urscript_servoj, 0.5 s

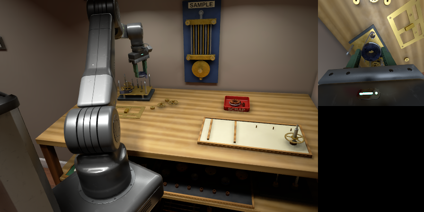R joints -36 63 40 0 77 -50, 668 356 153, 0 0 -100, -100 8 0, 54. Torso joints 533. Base. Camera -240 -450 592, 70 54 -47, 58 -81 -8
servoj([-0.6220, 1.0918, 0.7014, -0.0020, 1.3484, -0.8719])
rq_move(131)
set_torso([0.533])
set_base([0.000, 0.000, 0.0000])

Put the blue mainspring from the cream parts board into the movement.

servoj([-0.6392, 1.1316, 0.6528, 0.0002, 1.3544, -0.8567])
rq_move(153)
